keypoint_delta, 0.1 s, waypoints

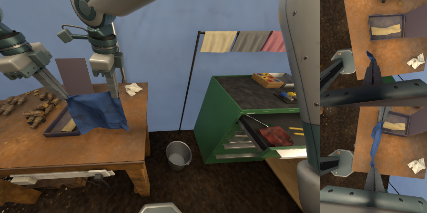R -176 255 353, -13 99 9, -6 -10 99, 2. L -373 256 344, 8 99 12, -13 -10 99, 2. Base. Head -3 42. Camera 592, 0 67 74, 100 0 0

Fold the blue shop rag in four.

R500495500506500505507501496 L500502500502501494498500503 B500499500 E496501
